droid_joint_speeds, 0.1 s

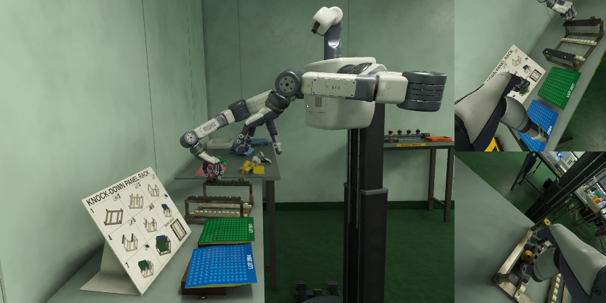R joints 68 36 -91 56 105 -99 -145, 514 -307 952, 0 0 -100, -96 27 0, 26, tips 15 26 124, 24 66 125, 6 67 125, -10 40 66, -22 39 59. L joints 55 77 -51 116 96 -61 -17, 477 295 1174, 0 -1 -100, -64 77 0, 96, tips 15 12 123, 21 -106 124, 4 -106 125, -13 -107 122, -28 -104 102. Torso joints 871. Base. Camera 816 1234 1336, -24 -96 -16, -97 25 -5

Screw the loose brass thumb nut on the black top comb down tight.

[-0.08, 0.12, 0.15, 0.02, 0.18, 0.17, 0.54, 0.80, 0.000, 0.010, 0.000, 0.000, 0.000, 0.000, 0.000, -0.013, 0.000, 0.000, 0.000, 0.000, 0.000, 0.000, 0.000, 0.00, 0.00, 0.00, -0.01, 0.00, 0.00, -0.01, 0.00, 0.000, 0.000, 0.000, 0.000, 0.000, 0.000, 0.000, 0.000, 0.000, 0.000, 0.000, 0.000, 0.000, 0.000, 0.000, 0.000, 0.000, 0.000, 0.00]
